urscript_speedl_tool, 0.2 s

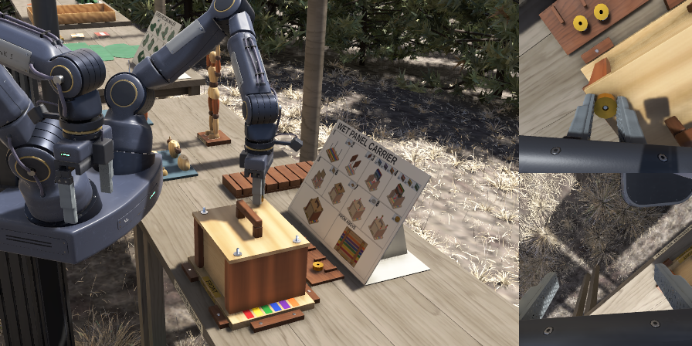R -281 488 961, 0 100 0, 27 0 96, 110. L 13 675 1368, 0 100 0, -22 0 -98, 24. Base. Camera 1629, 1 41 91, 100 -2 0

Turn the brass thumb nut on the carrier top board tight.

speedl(in_tool([0.000, 0.000, 0.000, 0.00, 0.00, 0.00]), a=5) # right
rq_move(0) # right
speedl(in_tool([0.000, 0.000, 0.000, 0.00, 0.00, -0.36]), a=5) # left
rq_move(176) # left
set_base([0.000, 0.000, 0.00])
